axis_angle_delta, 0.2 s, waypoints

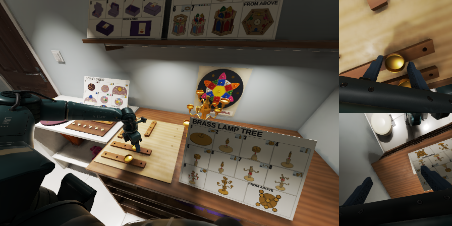R 349 -400 416, -1 0 -100, 0 100 0, 110. L 399 380 44, 0 0 -100, -43 -90 0, 55. Base. Head 25 35. Camera 109 37 555, 74 35 -57, 42 -91 0

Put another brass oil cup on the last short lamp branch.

right position: 0.0 0.0 0.0
left position: 0.0 0.0 0.0; gripper: 1.5
base: 0.0 0.0 0.0
head: -0.1 0.0
